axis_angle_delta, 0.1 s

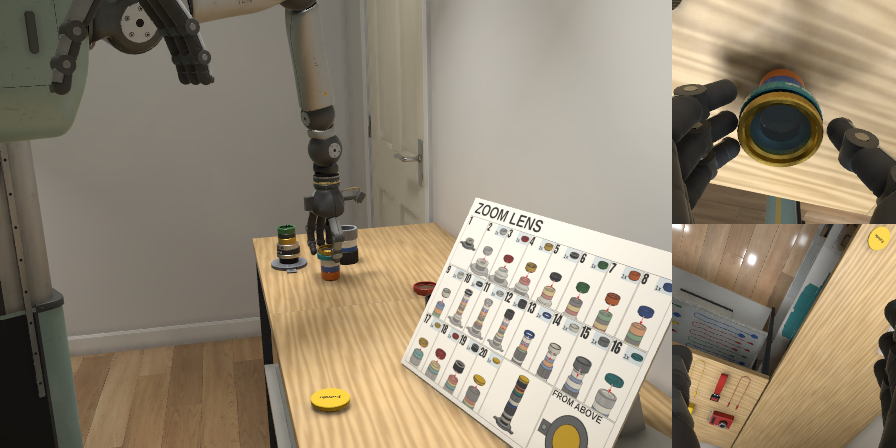R 515 45 1348, 0 0 -100, 0 100 0, 126, tips 0 -75 145, 23 74 147, 0 74 147, -23 74 147. L 29 682 919, -1 -1 -100, 96 -29 0, 62, tips 0 40 145, 23 -39 147, 0 -40 147, -23 -39 147. Base. Camera 1231 -270 1363, -75 61 -24, 64 77 -5

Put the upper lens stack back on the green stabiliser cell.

right position: 0.0 0.0 0.0
left position: 0.0 0.0 0.0; gripper: 5.7; thumb: 0.0 -0.4 0.0; index: 0.0 0.4 0.0; middle: 0.0 0.4 0.0; ring: 0.0 0.3 0.0
base: 0.0 0.0 0.0
